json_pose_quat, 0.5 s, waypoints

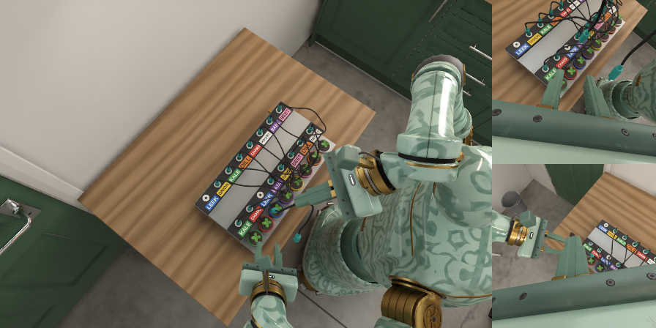R 450 161 482, 57 40 -71, 58 -82 0, 0. L 460 242 285, 18 -69 -70, -97 -26 0, 30. Base. Camera 522 321 1030, 8 -32 -95, -92 -38 5
{"right": {"position": [0.450, 0.161, 0.482], "rotation": [0.113, -0.882, -0.281, -0.361], "gripper": 0.000}, "left": {"position": [0.460, 0.242, 0.285], "rotation": [0.234, 0.733, -0.562, 0.305], "gripper": 0.030}, "base": [0.000, 0.000, 0.000]}

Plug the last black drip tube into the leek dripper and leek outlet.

{"right": {"position": [0.450, 0.160, 0.482], "rotation": [0.115, -0.881, -0.284, -0.361]}, "left": {"position": [0.461, 0.242, 0.285], "rotation": [0.235, 0.730, -0.564, 0.307]}, "base": [0.000, 0.000, 0.001]}
